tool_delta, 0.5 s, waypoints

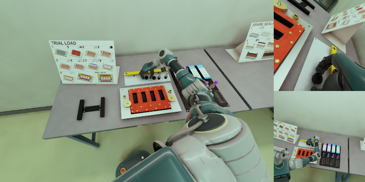R 75 638 554, 0 100 0, -100 0 2, 40, tips 15 20 124, 24 74 125, 6 74 125, -10 40 67, -22 39 60. Base. Head -30 56. Camera 1540, 0 83 55, 100 0 0

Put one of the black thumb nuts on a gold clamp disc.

R500500500500500500469t500508501i500490500m500491500r500500499l500500500 B500500500 E501499
